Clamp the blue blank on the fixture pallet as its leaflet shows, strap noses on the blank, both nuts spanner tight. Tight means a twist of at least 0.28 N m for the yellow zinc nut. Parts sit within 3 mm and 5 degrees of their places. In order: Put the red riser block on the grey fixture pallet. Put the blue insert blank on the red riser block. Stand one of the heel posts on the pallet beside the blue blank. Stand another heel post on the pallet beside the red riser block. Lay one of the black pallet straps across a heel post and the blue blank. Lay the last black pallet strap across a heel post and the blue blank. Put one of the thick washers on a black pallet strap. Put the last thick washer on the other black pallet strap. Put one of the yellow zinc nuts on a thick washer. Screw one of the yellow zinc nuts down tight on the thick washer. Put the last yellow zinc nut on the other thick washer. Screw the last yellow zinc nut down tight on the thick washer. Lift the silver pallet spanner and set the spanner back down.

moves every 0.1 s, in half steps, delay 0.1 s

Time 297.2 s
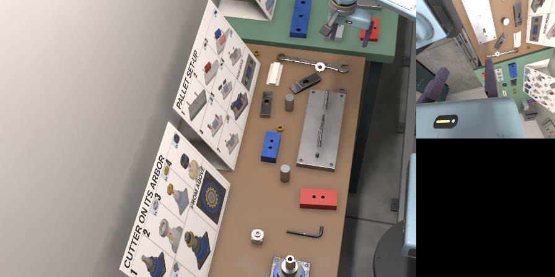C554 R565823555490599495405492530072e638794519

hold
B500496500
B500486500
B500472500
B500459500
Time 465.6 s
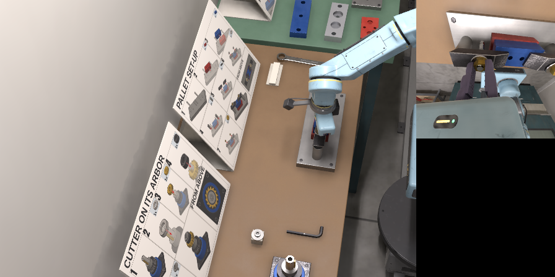C554 R558883527500600500493500600018e630799547

R503496503500518500500
R502496501e507500485
hold
hold
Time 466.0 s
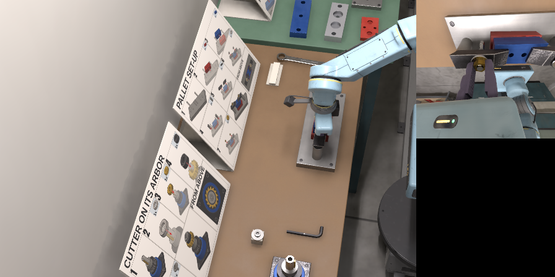C554 R558883527500600500502500600018e632799542

R500496503500498500515
R498496506500478500511
R495496509500452500500
R492500504500426500500
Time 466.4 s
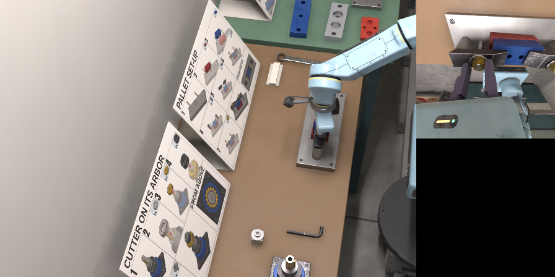C554 R557883528500600500490500600029e632799542

R488500498500406500500
R490500494500398500500
R491500492500396500500
R493500489500396500500
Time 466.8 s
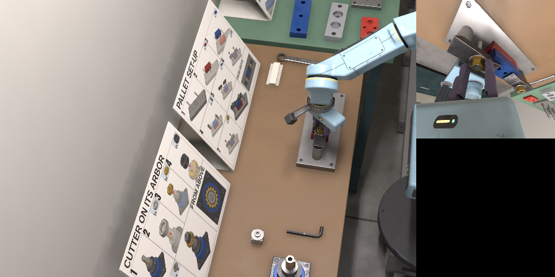C554 R555883527500600500427500568029e630800544

R495500488501394498500
R497500487503392500500
R500502487500390500500
R502500488500392500500
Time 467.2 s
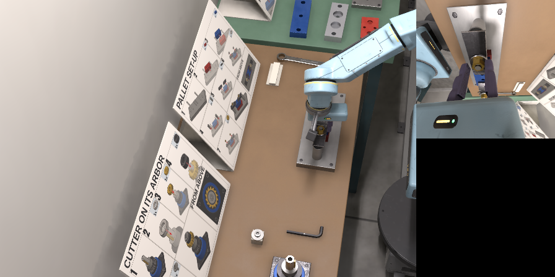C554 R554883525500600500400500493029e627801546

R505500488500394500500
R507500488501392498500
R509500492501390498500
R511502493500392500500
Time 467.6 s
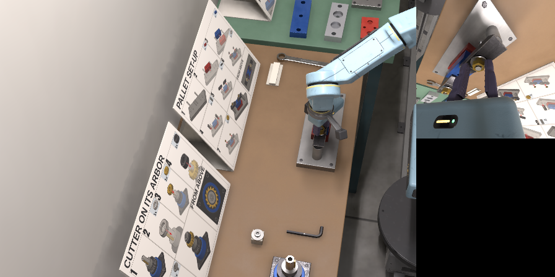C554 R556883522500600500437500422029e627801549

R512500495500394500500
R513500497501396498500
R512500502501398498500
R510500503500398500500
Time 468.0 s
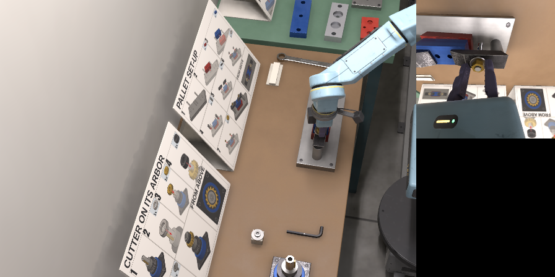C554 R558883522500600500513500401029e627800552

R510500506500398500500
R510500506500396500500
R509500508498396499500
R507500511500398497500
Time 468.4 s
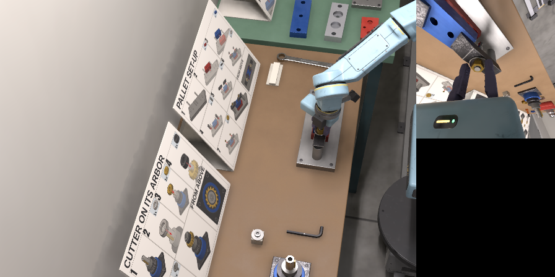C554 R560883523499600500580500439029e628799555

R503500513501400498500
R501500511500402500500
R501500511500404500500e495502525
R495500509500418500500
